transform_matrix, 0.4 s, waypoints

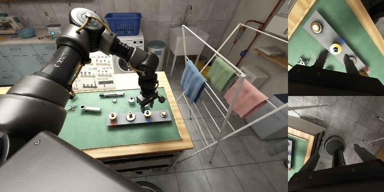R 340 -300 326, 0 0 -100, -42 -91 0, 110. L 495 185 132, 0 0 -100, -90 44 0, 52. Base. Camera 123 33 652, 63 29 -72, 42 -91 0
right matrix: 0.905 -0.425 -0.004 0.340 -0.425 -0.905 0.000 -0.300 -0.004 0.001 -1.000 0.326; gripper: 0.110
left matrix: -0.438 -0.899 0.005 0.495 -0.899 0.438 0.000 0.185 -0.002 -0.005 -1.000 0.132; gripper: 0.052
base: 0.000 0.000 0.000

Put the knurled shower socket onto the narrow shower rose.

right matrix: 0.905 -0.425 -0.004 0.340 -0.425 -0.905 0.000 -0.299 -0.004 0.002 -1.000 0.326
left matrix: -0.316 -0.949 0.006 0.490 -0.949 0.316 0.000 0.230 -0.002 -0.006 -1.000 0.149; gripper: 0.060
